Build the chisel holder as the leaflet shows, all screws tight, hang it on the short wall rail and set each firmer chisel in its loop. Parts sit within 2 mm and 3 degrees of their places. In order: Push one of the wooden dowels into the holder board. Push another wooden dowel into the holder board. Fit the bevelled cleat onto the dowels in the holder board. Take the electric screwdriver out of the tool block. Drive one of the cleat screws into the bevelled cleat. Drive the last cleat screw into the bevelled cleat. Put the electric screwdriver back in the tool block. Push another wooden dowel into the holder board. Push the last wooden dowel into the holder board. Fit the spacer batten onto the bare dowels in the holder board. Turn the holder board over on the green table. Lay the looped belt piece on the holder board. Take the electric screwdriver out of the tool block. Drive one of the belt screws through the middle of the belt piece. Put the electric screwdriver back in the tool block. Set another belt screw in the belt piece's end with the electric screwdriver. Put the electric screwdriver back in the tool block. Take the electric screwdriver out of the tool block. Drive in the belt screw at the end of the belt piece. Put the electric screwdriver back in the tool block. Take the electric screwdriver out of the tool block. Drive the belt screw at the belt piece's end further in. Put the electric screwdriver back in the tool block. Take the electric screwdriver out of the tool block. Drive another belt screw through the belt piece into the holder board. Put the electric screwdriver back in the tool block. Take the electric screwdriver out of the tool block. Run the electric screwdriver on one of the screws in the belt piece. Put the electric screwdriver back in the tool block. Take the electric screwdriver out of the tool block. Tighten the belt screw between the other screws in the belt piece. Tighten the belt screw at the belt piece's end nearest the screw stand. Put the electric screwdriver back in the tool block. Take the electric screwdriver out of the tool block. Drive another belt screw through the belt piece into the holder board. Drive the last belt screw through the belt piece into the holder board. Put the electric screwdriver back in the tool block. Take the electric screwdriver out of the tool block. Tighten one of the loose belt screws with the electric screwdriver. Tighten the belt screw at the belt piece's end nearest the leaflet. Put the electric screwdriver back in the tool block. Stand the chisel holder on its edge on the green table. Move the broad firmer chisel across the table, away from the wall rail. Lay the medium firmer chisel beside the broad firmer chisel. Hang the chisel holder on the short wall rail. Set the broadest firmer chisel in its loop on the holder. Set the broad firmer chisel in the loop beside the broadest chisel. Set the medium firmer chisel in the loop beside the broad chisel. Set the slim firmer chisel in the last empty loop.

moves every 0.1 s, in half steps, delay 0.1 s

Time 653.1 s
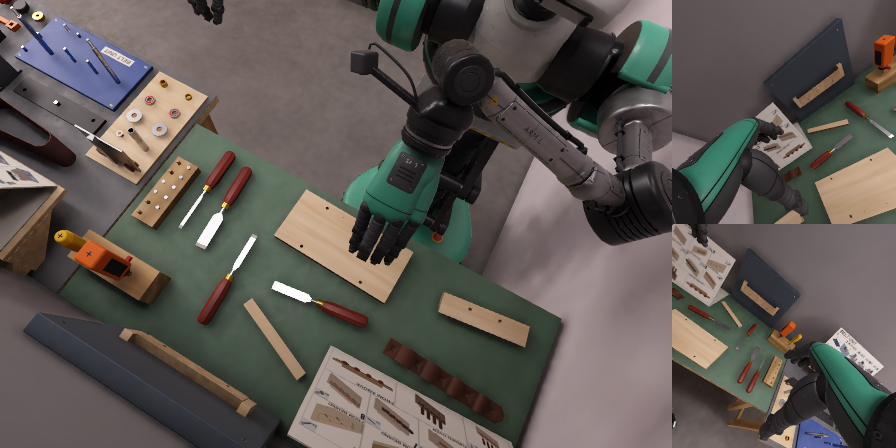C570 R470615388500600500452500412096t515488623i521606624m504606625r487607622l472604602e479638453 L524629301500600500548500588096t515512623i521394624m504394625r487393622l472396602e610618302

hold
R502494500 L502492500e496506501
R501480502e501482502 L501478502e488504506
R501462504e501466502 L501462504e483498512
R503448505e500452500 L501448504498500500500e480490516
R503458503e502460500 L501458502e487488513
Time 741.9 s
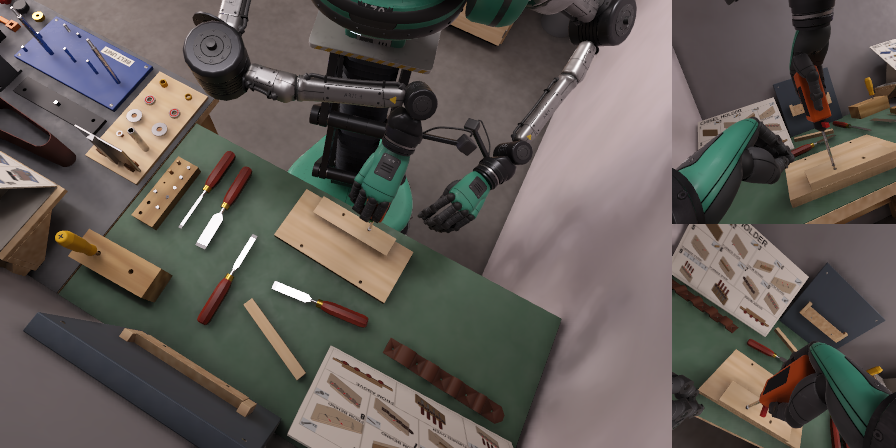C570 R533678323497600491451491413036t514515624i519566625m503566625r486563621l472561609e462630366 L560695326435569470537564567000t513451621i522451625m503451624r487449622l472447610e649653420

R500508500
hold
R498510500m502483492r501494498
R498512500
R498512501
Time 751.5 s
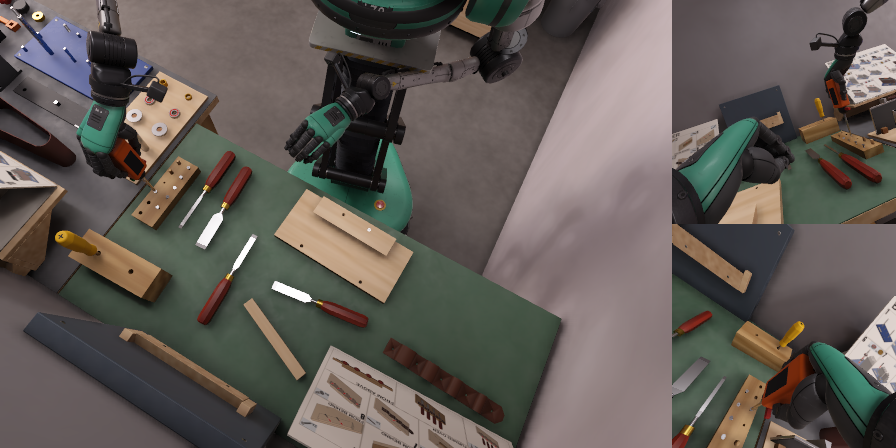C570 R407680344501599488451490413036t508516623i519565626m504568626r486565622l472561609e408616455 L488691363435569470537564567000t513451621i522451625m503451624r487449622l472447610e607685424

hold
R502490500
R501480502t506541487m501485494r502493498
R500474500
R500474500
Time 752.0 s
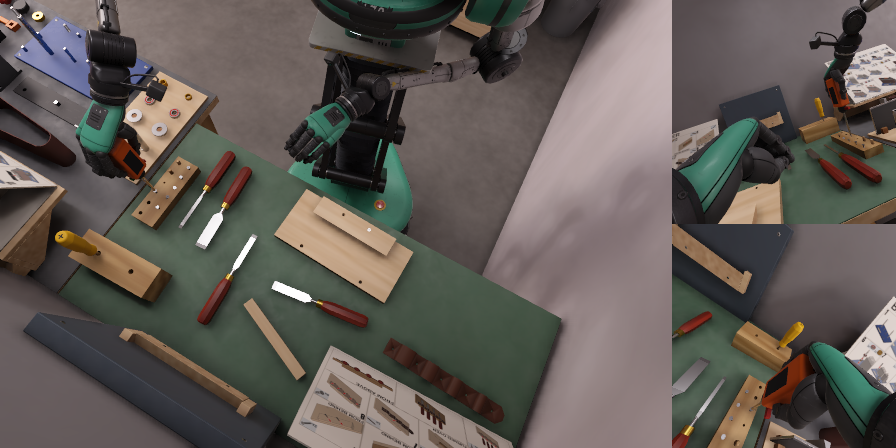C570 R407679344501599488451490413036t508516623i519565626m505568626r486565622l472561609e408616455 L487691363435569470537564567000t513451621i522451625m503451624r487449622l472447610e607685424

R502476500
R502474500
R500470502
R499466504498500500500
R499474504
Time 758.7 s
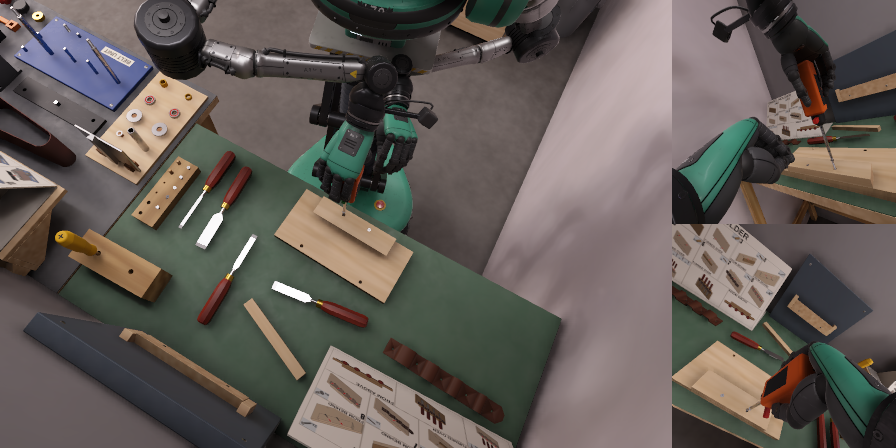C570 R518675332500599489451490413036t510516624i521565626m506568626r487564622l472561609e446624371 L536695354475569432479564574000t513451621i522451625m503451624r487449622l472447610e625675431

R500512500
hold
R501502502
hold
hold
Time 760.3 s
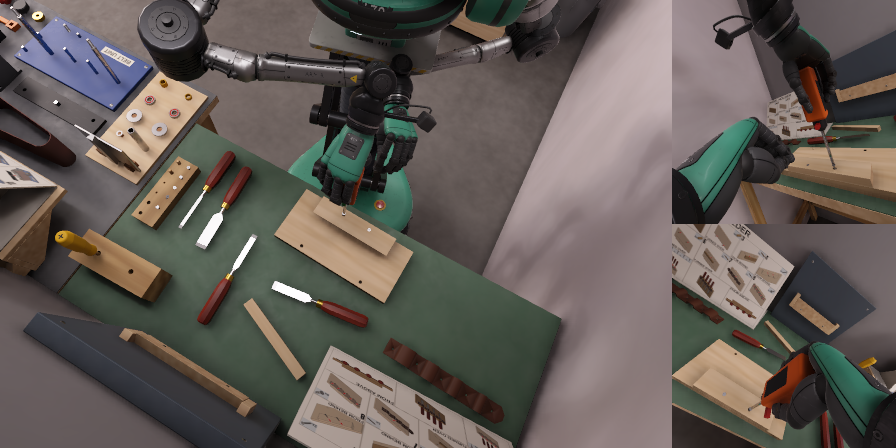C570 R518678332500599488452490413036t509516623i521565626m506568626r487564622l472561609e446625371 L536695354475569432479564574000t513451621i522451625m503451624r487449622l472447610e625675431

R498514500
R498516500
R498518501t508541487r501494498
R496522501
R496526501
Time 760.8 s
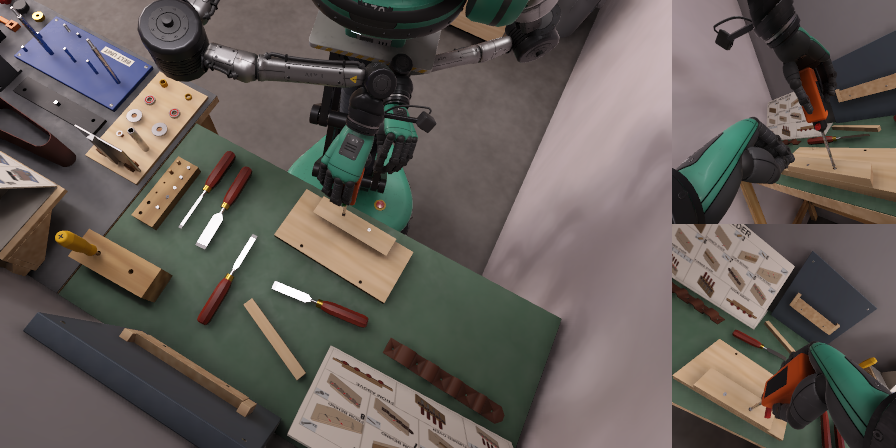C570 R518678332500599488452490413035t508516623i521565626m506568626r487564622l472561609e446626371 L536695354475569432479564574000t513451621i522451625m503451624r487449622l472447610e625675431

R496528499t510541487m498485495r501493498
R496532499e504506499
R496536499
R498538501
R498538501
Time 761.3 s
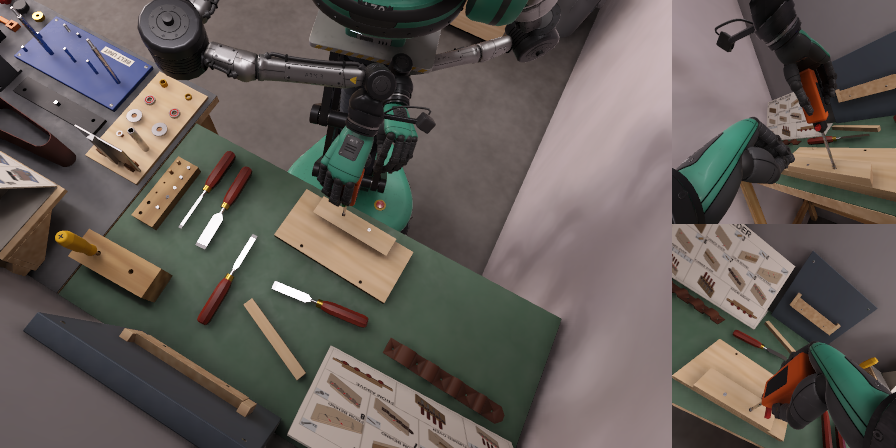C570 R518679332501599487452489413036t509516623i521565626m504568626r487563622l472561609e446625371 L536695355475569432479565573000t513451621i522451625m503451624r487449622l472447610e625675431

hold
hold
hold
hold
hold
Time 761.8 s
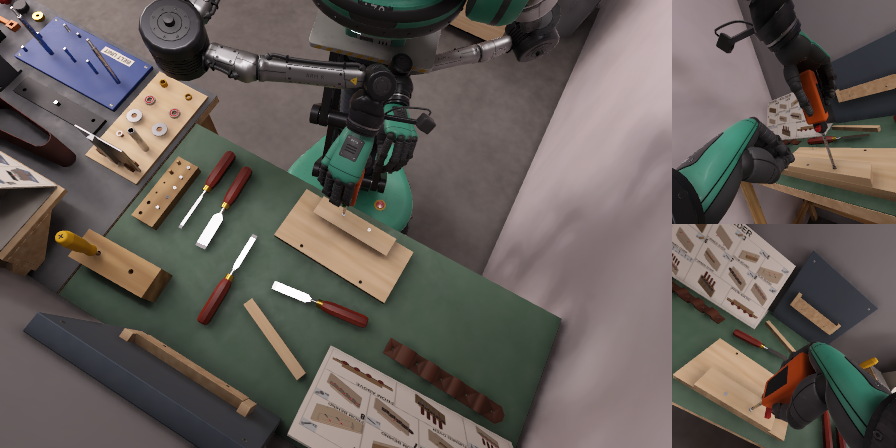C570 R519680332500599488452489413036t509516623i521565626m504568626r487563622l472561609e446625371 L536695355475569432479565573000t513451621i522451625m503451624r487449622l472447610e625675431

hold
hold
hold
hold
hold
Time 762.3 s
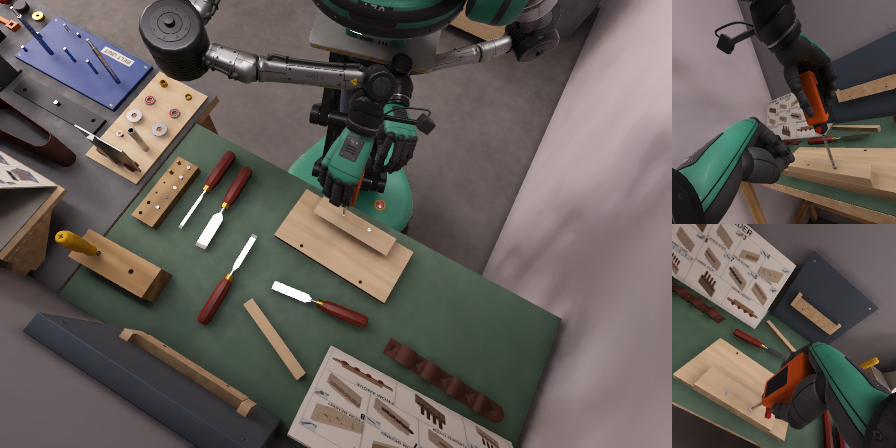C570 R519680332500599488452489413036t509516623i521565626m504568626r487563622l472561609e446626371 L536695354475569432479565573000t513451621i522451625m503451624r487449622l472447610e625675431

hold
hold
hold
hold
hold
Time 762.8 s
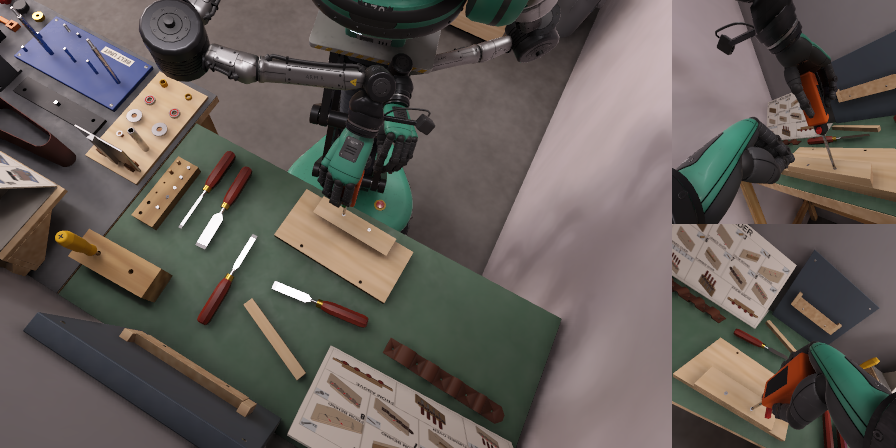C570 R519680332501599488452489413035t506517623i521565626m504569626r487563622l472561609e446626371 L536695354475569432479565573000t513451621i522451625m503451624r487449622l472447610e625675431

R494518501
R494508501
R496500501
R498490500
R498472500
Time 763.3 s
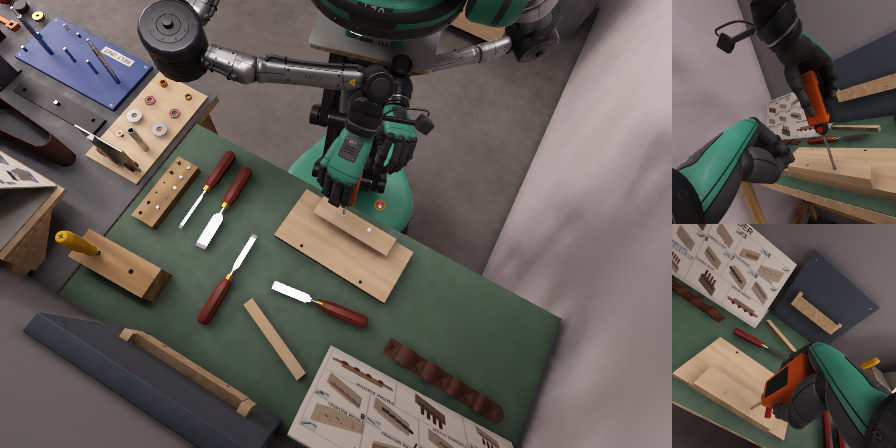C570 R518680332500599489452490413036t509516623i521565626m504569626r487562622l472561609e446626371 L536695354475569432479564574000t513451621i522451625m503451624r487449622l472447610e625675431

R498460500t507541487i499476490r501495498
R500468502
Rt504541486
L500500500
Rt503541486
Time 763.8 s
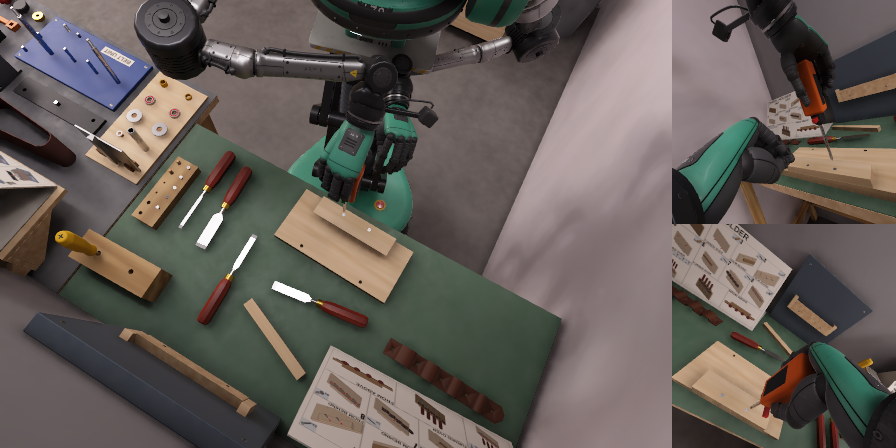C570 R518674332500599489451490413036t511516624i520566626m504568626r487560622l472561609e446624371 L536695354475569432479564574000t513451621i522451625m503451624r487449622l472447610e625675431

R492498498
R458494486500502500500e463486518
R420488473e436480537
R399486466500502500500t503541487m501485494e420482551
R395490465500502500500e423486556
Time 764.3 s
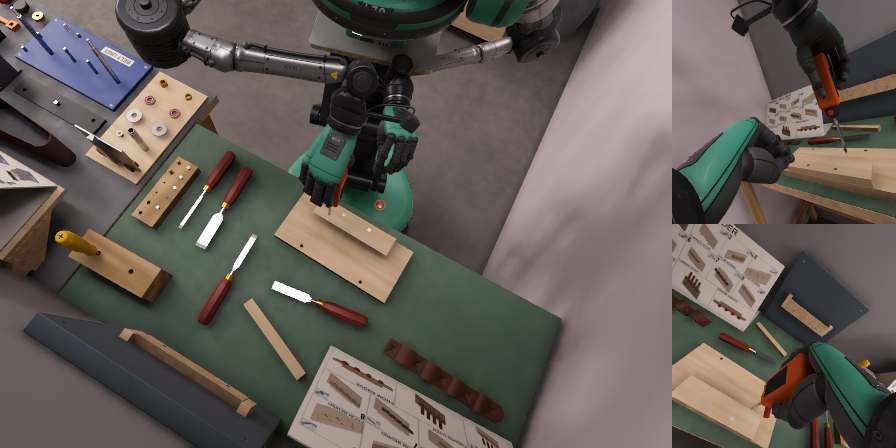C570 R507673328500599489450490414036t509516623i520565626m504568626r486561622l472561609e439622375 L536695354475569432479564574000t513451621i522451625m503451624r487449622l472447610e625675431

R396488464500502500500e429484559
R396488464500504500500e439490560
R397486464e445492561
R397488468e454492559
R395488467500504500500e458492556
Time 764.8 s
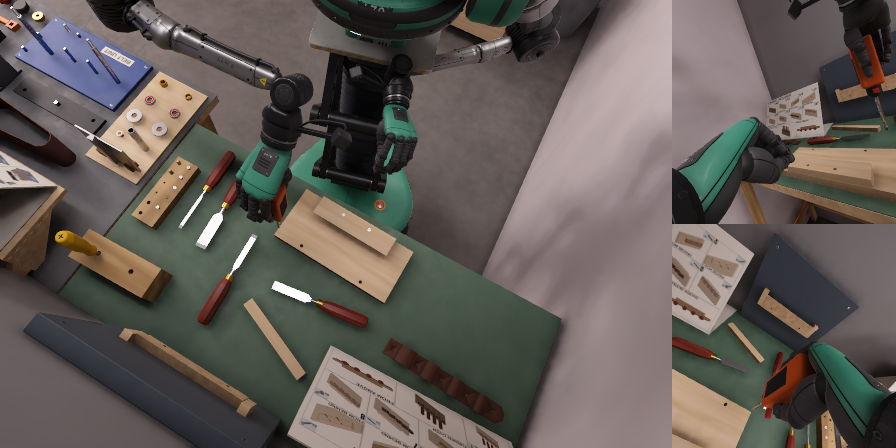C570 R480671319500599489449490415036t508516623i520565626m505568626r486561622l472561609e422619390 L536695354475569432479564574000t513451621i522451625m503451624r487449622l472447610e625675431

R395486467t504540487e466492552
R395486465498504501500e473494545
R397486464e478494540
R399486466500502500500e481494537
R399488468500504500500e488496526
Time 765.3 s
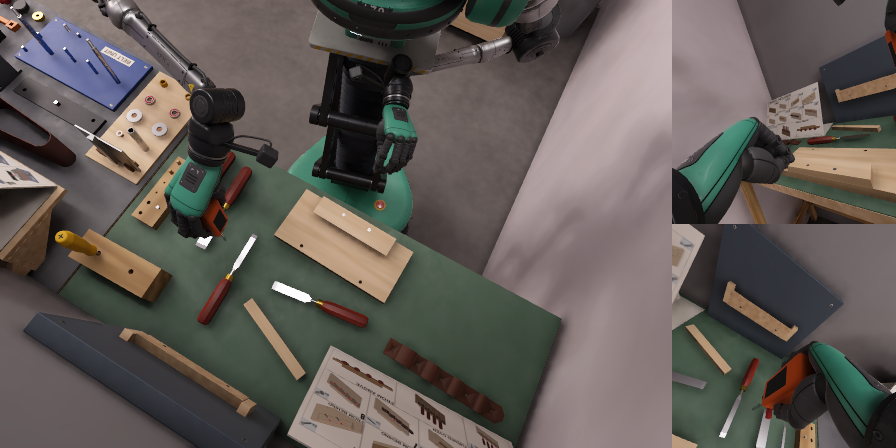C570 R452668310499599488447490416035t507516623i520565626m505568626r486561622l472561609e413617403 L536695354475569432479564574000t513451621i522451625m503451624r487449622l472447610e625675431

R397488468e488498524
R395486465e492498519
R395486465500504500500e495498511
R397486466e500496502
R399488466e503496495
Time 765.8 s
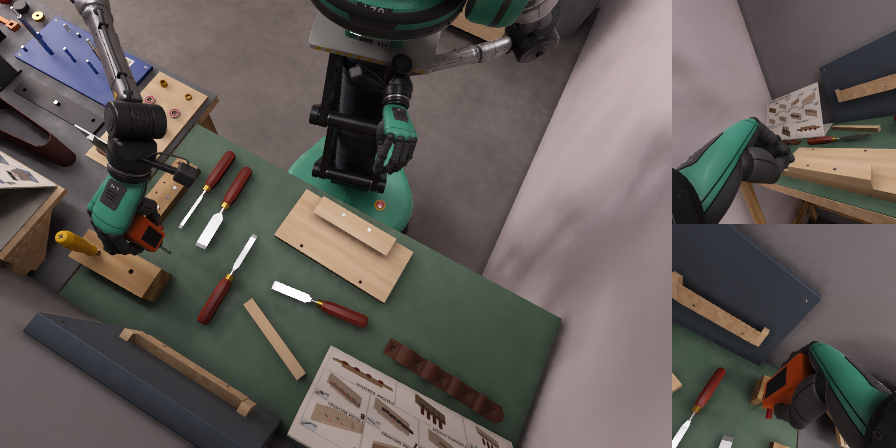C570 R425665301500599489444491418035t506516623i520565626m505568626r486561622l472561609e411616408 L536695354475569432479564574000t513451621i522451625m503451624r487449622l472447610e625675431

R401488467498502501500
R422500474498504501500
R446520483
R476516490
R493504496
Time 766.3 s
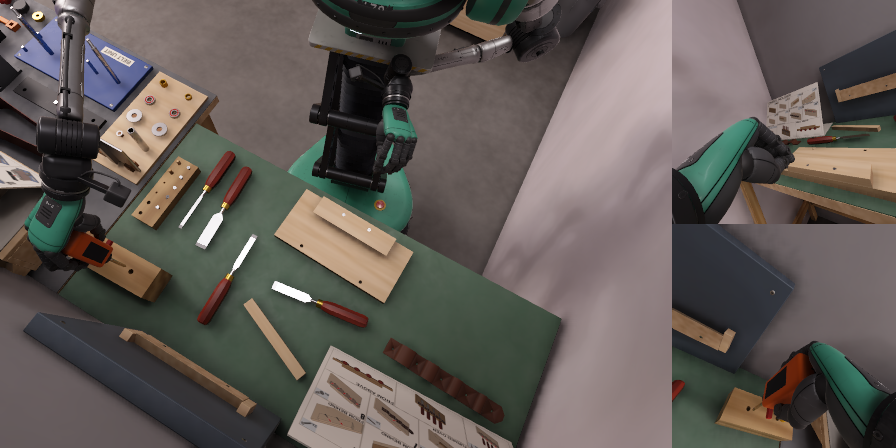C570 R404667295499599489443490419035t506516623i520565626m505568626r486561622l472561609e412617406 L536695354475569432479564574000t513451621i522451625m503451624r487449622l472447610e625674431

hold
hold
hold
hold
R501508502497500495500
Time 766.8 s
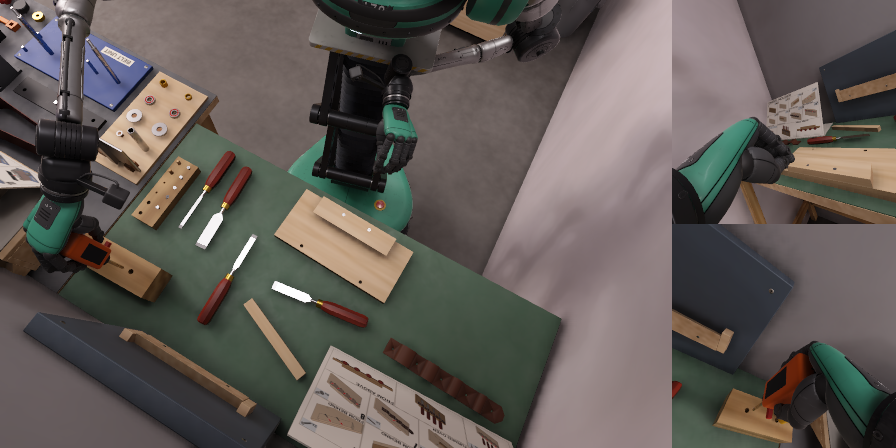C570 R404667294499599488443490419035t506516623i520565626m505568626r486561622l472561609e412617406 L536695354475569432479564574000t513451621i522451625m503451624r487449622l472447610e625674431

R503518503496500493500
R503514503497500493500
hold
hold
hold
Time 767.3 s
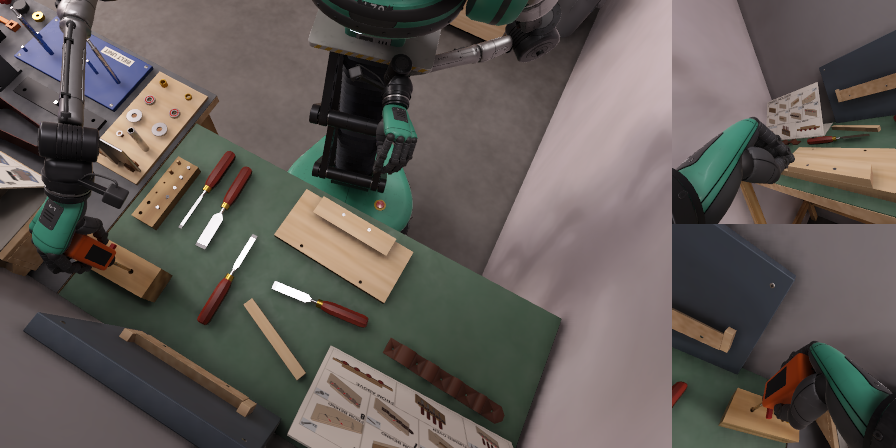C570 R404670294503599486442490419035t506516623i520565626m505568626r486561622l472561609e412618407 L536695354475569432479564574000t513451621i522451625m503451624r487449622l472447610e625674431

hold
R500506502
R500512500
R500518500
R502514499
R502508500
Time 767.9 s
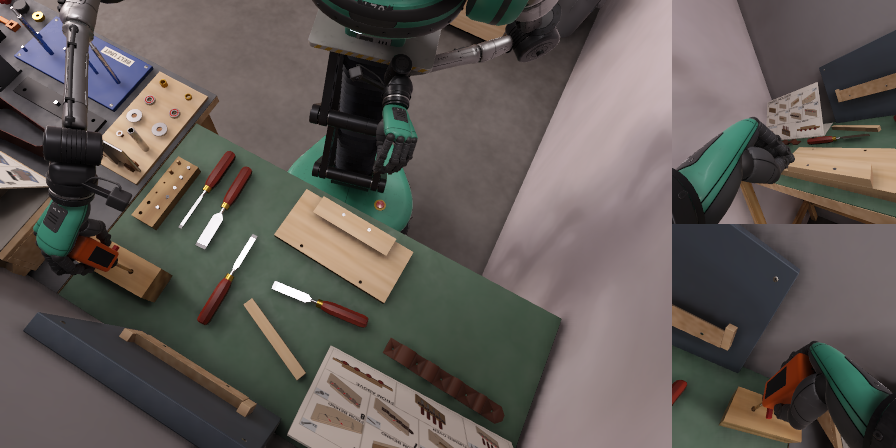C570 R404673294503599486442490419035t506516623i520565626m505569626r486561622l472561609e412619406 L536695354475569432479564574000t513451621i522451625m503451624r487449622l472447610e625674431

hold
hold
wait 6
R500516502
R501538502
R501550502
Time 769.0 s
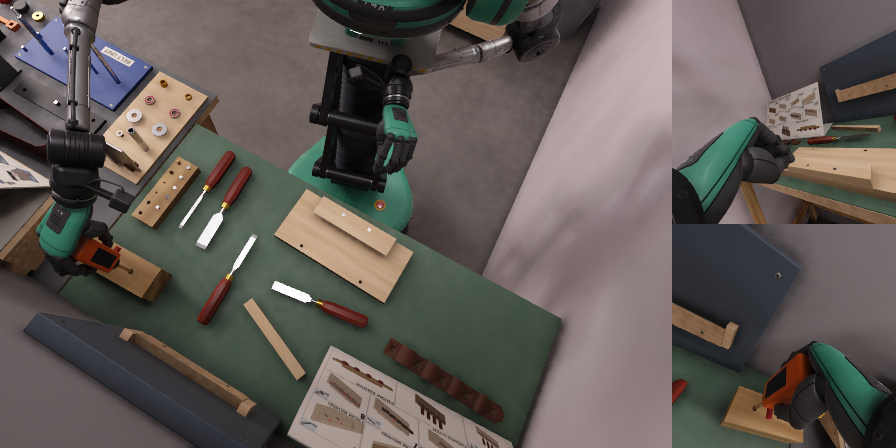C570 R404675294503599486442490419035t506516623i520565626m505568626r486561622l472561609e412620406 L536695354475569432479564574000t513451621i522451625m503451624r487449622l472447610e625674431

R502546500
R501538502e501508494
R501524502e501502496
R501510502
hold
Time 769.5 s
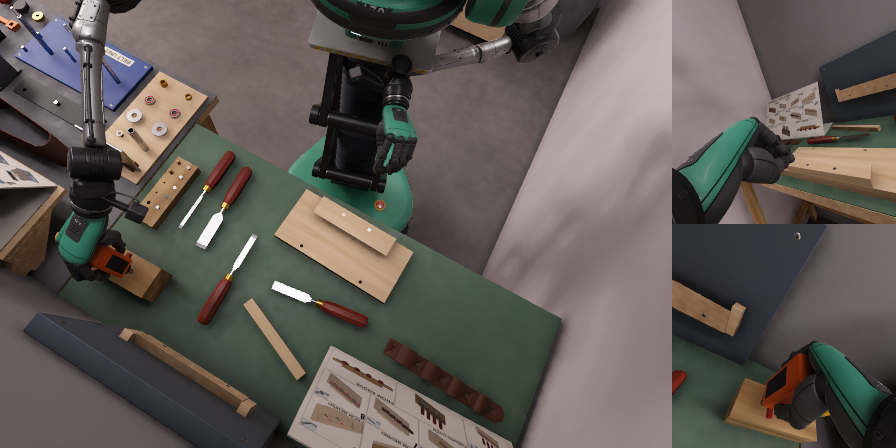C570 R405687294503599486442490419035t506517623i520565626m505569626r486562622l472561609e413624405 L536695354475569432479564574000t513451621i522451625m503451624r487449622l472447610e625675431

R501498502
hold
R500500500500500500500t504530493i500482494m499488495r501496499
Rt501511499i500494499m500496499r501499500
Rt500499500i500501500m500501500r500501500
Rt500499500i499501500r500501500l500502500
Rt500499500i499501500m500501500r500502500l500503500
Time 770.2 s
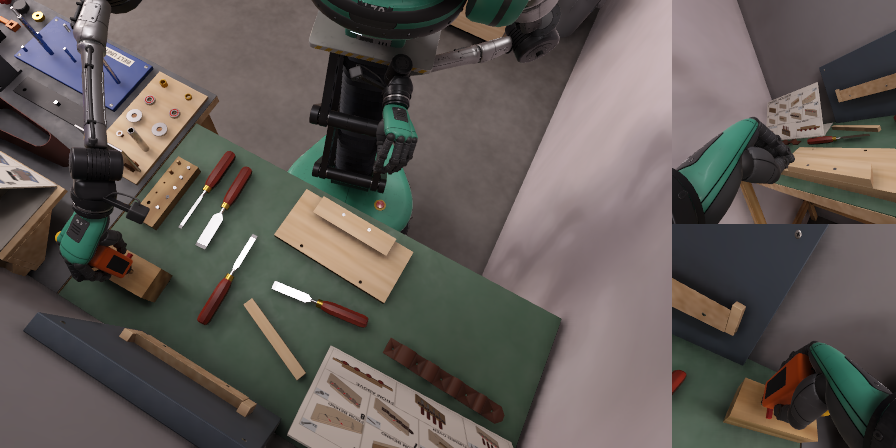C570 R405687294503599486442490419038t506515623i521566626m505570627r486562622l472561609e413624405 L536695354475569432479564574000t513451621i522451625m503451624r487449622l472447610e625675431

Rt500498500i500502500m500502500r500503500l500503500
Rt502496499i500507499m500506499r500506499l500507500
Rt506493501i500514499m500511499r499520499l501515500
Rt509489501i500521499m499514499r501521499l499521500
Rt506489501m499514499r502520500l500520499
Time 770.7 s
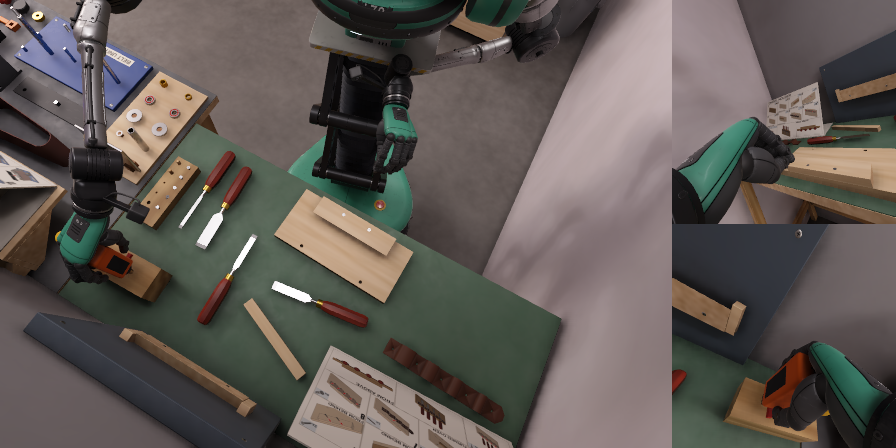C570 R405687294503599486442490419051t508510623i521575625m505577626r486572621l472571609e413624405 L536695354475569432479564574000t513451621i522451625m503451624r487449622l472447610e625675431

Rt503494501m499508500
Rt501499500i500502500r500505500
Rt501502500r500501500l500502499
hold
hold
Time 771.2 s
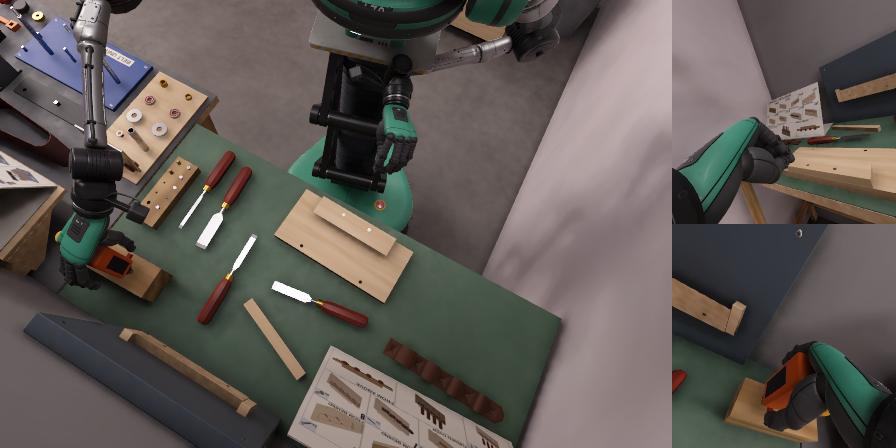C570 R405687294503599486442490419074t515502624i521591625m504590626r487591621l472592608e413624405 L536695354475569432479564574000t513451621i522451625m503451624r487449622l472447610e625675431

Rt500501500
hold
R501490502
R501452502
R502408500
R500384500
R500390500e497462505
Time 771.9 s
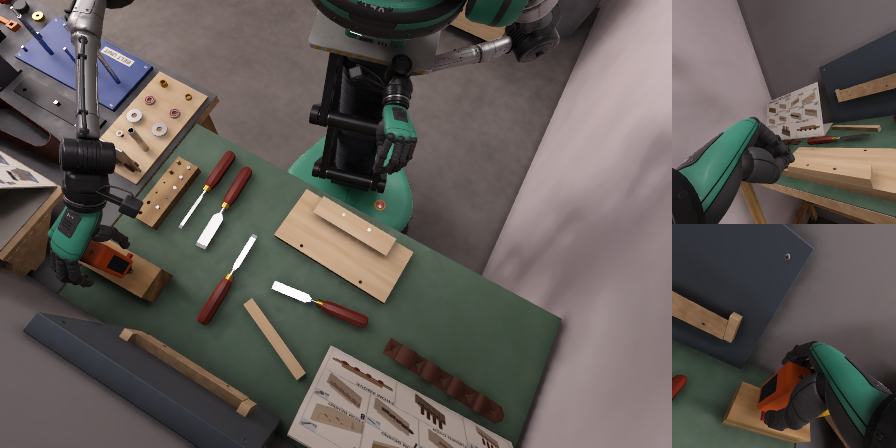C570 R405678295503599486442490419073t515503624i521591625m504590626r488591621l472592608e412621406 L536695354475569432479564574000t513451621i522451625m503451624r487449622l472447610e625675431

R500432500
R500474498
hold
hold
hold
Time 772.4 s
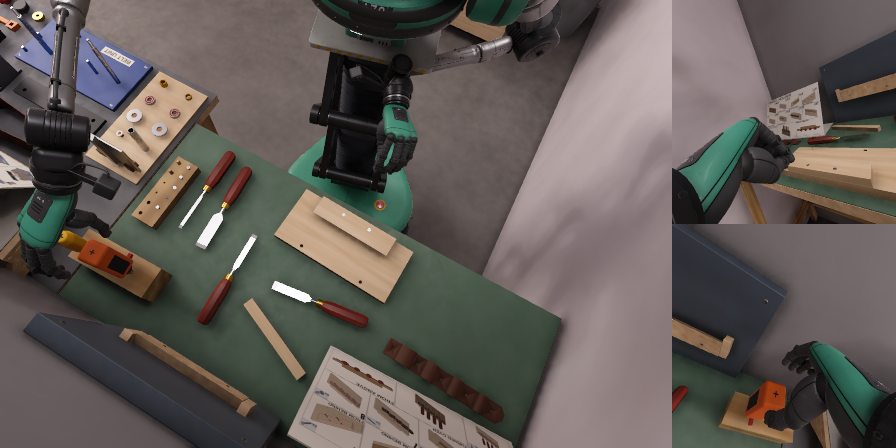C570 R405663294503599486442490419073t515503624i521591625m504590626r488591621l472592608e412616407 L536695354475569432479564574000t513451621i522451625m503451624r487449622l472447610e625675431

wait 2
Rt500497501i501504501m500503500r500492499l501499501
Rt500491500i502510501m501508500r500468490l503481503
Rt500487499i502510500m502513500r502452467l506456492
Rt500489498i502509498m502512499r503462451l507449467
Rr502483462l503471454
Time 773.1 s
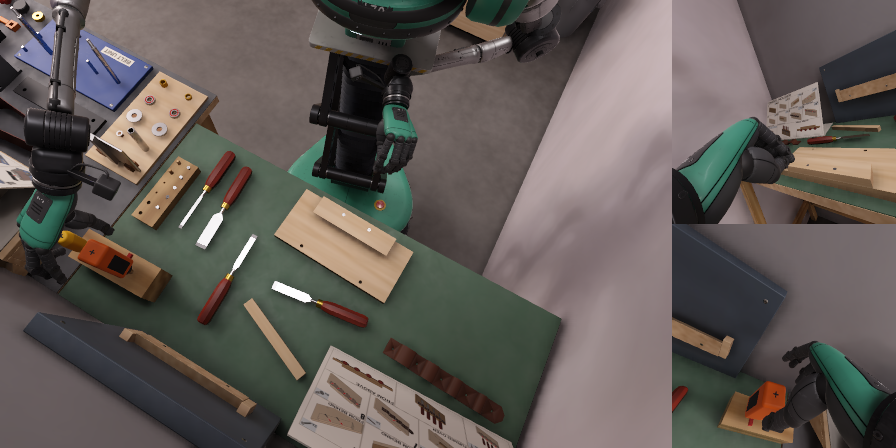C570 R405663294503599486442490419091t515494624i522601626m505599626r488556608l475568610e412616407 L536695354475569432479564574000t513451621i522451625m503451624r487449622l472447610e625675431

Rl501492466
Rl500502483
Rr500500498l501500496
Rr500500498l501500498
Rr500500498l500500498
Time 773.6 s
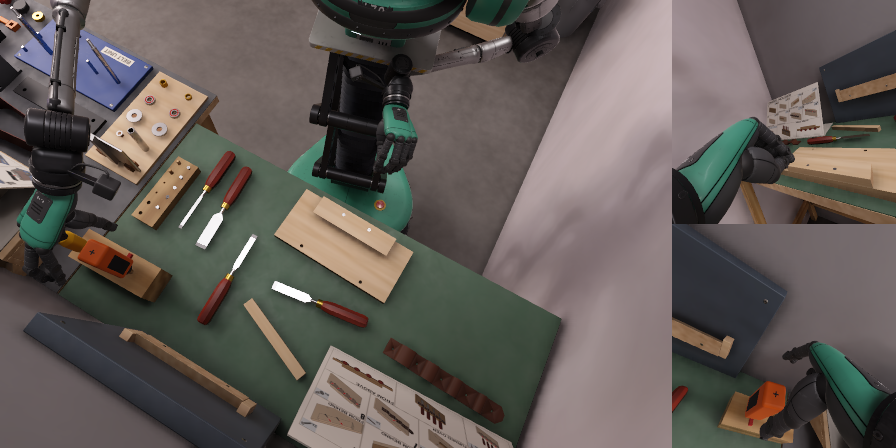C570 R405663294503599486442490419096t515488623i523602625m506606625r490539569l479539562e412616407 L536695354475569432479564574000t513451621i522451625m503451624r487449622l472447610e625675431

R509494516t500510502i500497500m500494501r500501497 L507496489503500497500
R527482551t500515502i500492500m500489501 L519488463512500484500
R545474582t500516501i500491499m500487500 L530480441520500476500
R553480599500498500500t500511500m500489500 L534476434523500472500
R547496599504490501500t500510500i501493500m500488500 L536476432523500472500
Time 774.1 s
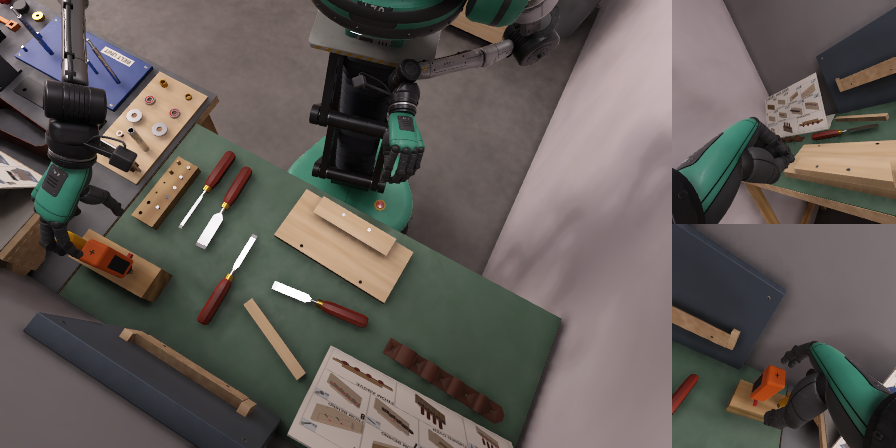C570 R411659306502599485442489419074t515504625i523592626m506593625r490540566l479539560e408615415 L541693346484578440486559580000t513451621i522451625m503451624r487449622l472447610e624675429

R525518596508478502500t500512500i501488500m500488500 L537476429523502470500e482526446
R503528593510468502500t500512500i500488500m500488500 L538476423523502470500e479528430
R487524593510464502500t500510500i500490500m500488500 L542474417524504475500
R480520594510462502500t500509500i500489500m500488500 L546470414525506479500
R480536594510462502500t500509500i500488500m500488500 L549468413524510483500
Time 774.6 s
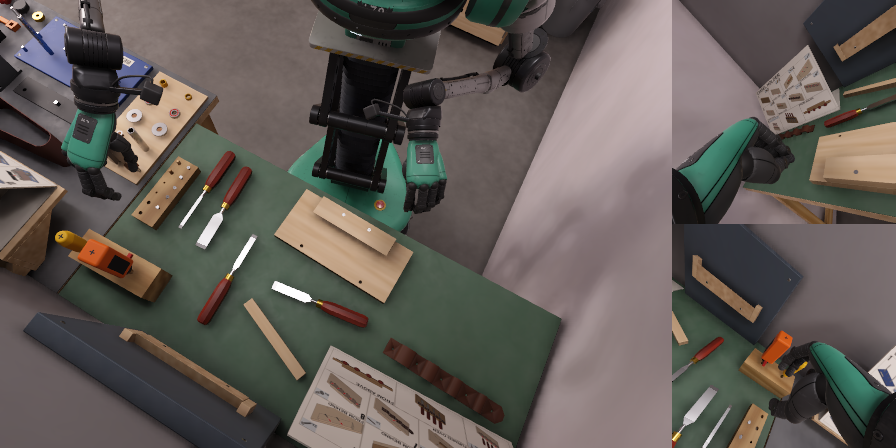C570 R414663331502600491463493408041t515520625i524577626m506574626r490540566l479539560e405616439 L552687326503591458501542591000t513451621i522451625m503451624r487449622l472447610e619682415

R486558589507466504500t500510500i500487500 L549470411523514489500
R493578576507472504500t500504500i500494500m500494500 L550472409517518496500
R498592563506478501500t500504500i500495500e510504545 L552474409512520503500
R500600551504482499500t501506498i499497499m500496499r500500499e508506528 L553474412508524508500
R502602546504484501500t500502500i500498500m500499500r500500499e503506515 L553474414506526512500
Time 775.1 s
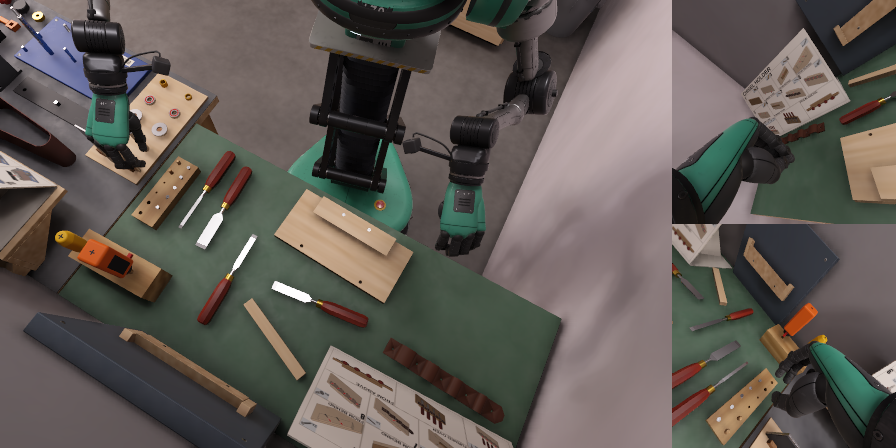C570 R412681351501600497488498401018t515530625i524563626m506563626r490540566l479539560e409616459 L565680303504596473517526595000t513451621i522451625m503451624r487449622l472447610e620680395

R503600542504486501500r500499500e501504504 L555472412503526513500
R503596533502490500500r500500501 L548476425502522511500
R503594523502494500500 L526486459501514506500
R501578513500496500500 L507496487
R501544506500498500500
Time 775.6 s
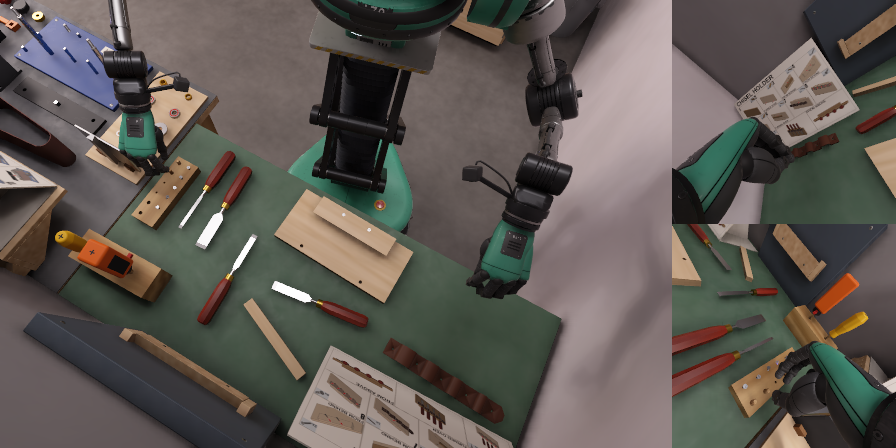C570 R413707360500600500498500400016t515531625i524562626m506562626r490540567l479539559e409618459 L575674286492597476532525591000t513451621i522451625m503451624r487449622l472447610e627672384

hold
Rr500500499
hold
hold
hold
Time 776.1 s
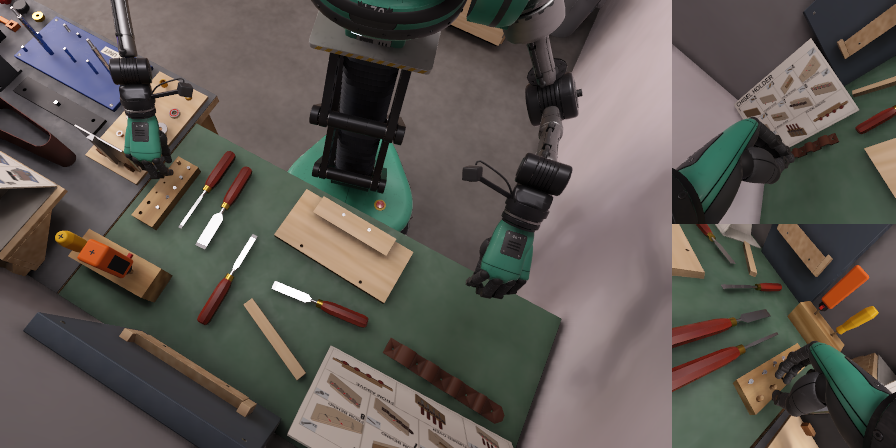C570 R413710360500600500498500400016t515531625i524562626m506562626r490540566l479539559e408618457 L575675286492597476532526591000t513451621i522451625m503451624r487449622l472447610e627672384

hold
R500500500
R500504500
R500514498
R500522498
R500524500
R500520502
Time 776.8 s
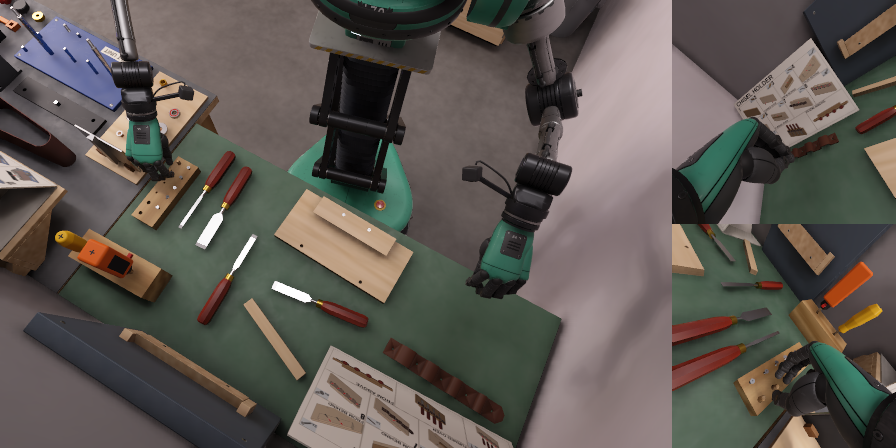C570 R413713360500600500498500400016t515531625i524562626m506562626r490540566l479539559e408619455 L575675286492597476532526591000t513451621i522451625m503451624r487449622l472447610e627672384

hold
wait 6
R500500500
hold
hold
Rt500506500i500495500m500495500
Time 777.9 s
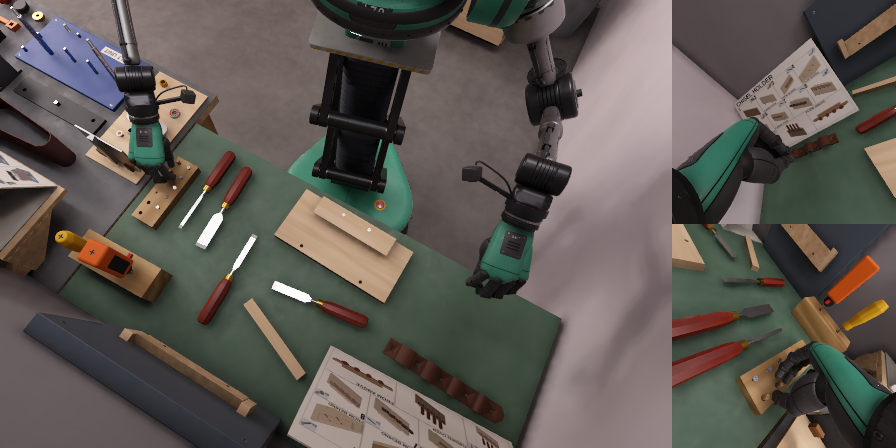C570 R413716360500600500498500400016t515531625i524562626m506562626r490540566l479539559e408619454 L575675286492597476532526591000t513451621i522451625m503451624r487449622l472447610e627672384

Rt500507500i500494500
Rt500507500i500494500m500494500
Rt500506500i500494500m500494500
Rt500506500i500494500m500494500
Rt500504499i499498499m500499499
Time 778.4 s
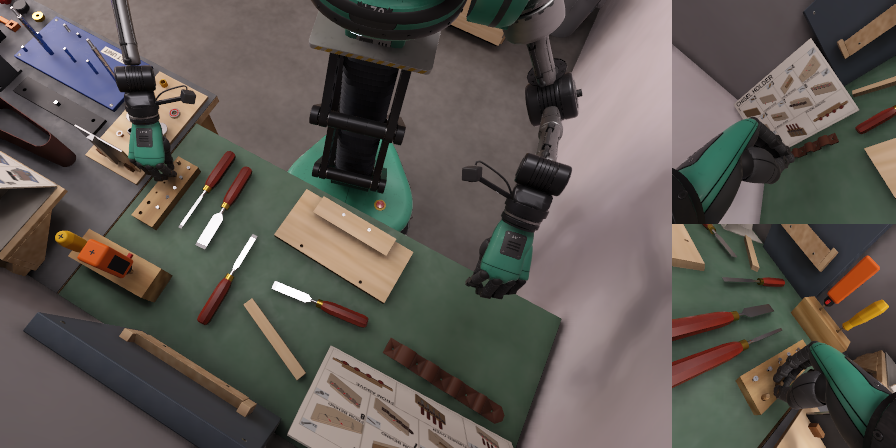C570 R413716360500600500498500400000t515539625i524554626m506554626r490540566l479539559e408619454 L575675286492597476532526591000t513451621i522451625m503451624r487449622l472447610e627672384

Rr500500499l500500499
R499500498r500500498
Rl500501498
hold
hold
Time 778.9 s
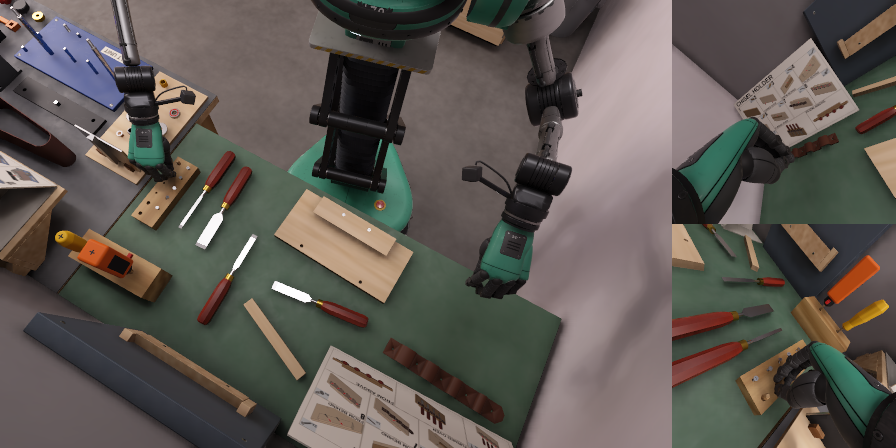C570 R412716360500600500498500400000t515541625i524555626m506554625r490540564l478539558e407620453 L575675286492597476532526591000t513451621i522451625m503451624r487449622l472447610e627672384

hold
hold
hold
R500498500
R501486502
